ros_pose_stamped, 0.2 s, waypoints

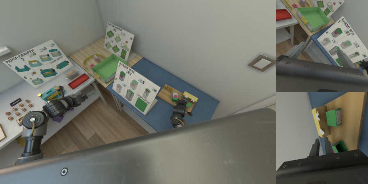R 429 -477 847, 58 -64 -50, -33 37 -87, 18. L 538 251 1024, 68 -46 -56, -31 -88 35, 110. Camera 116 -14 1626, 51 -11 -85, -21 -98 0
right_pose: {position: {x: 0.4291, y: -0.4769, z: 0.8469}, orientation: {x: -0.309, y: 0.808, z: -0.467, w: 0.182}}
right_gripper: {position: 0.0177}
left_pose: {position: {x: 0.5377, y: 0.2508, z: 1.0240}, orientation: {x: 0.881, y: -0.071, z: 0.407, w: 0.230}}
left_gripper: {position: 0.1100}

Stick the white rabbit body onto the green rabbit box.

right_pose: {position: {x: 0.4305, y: -0.4856, z: 0.8333}, orientation: {x: -0.293, y: 0.776, z: -0.521, w: 0.199}}
left_pose: {position: {x: 0.5383, y: 0.2500, z: 1.0239}, orientation: {x: 0.881, y: -0.071, z: 0.407, w: 0.230}}
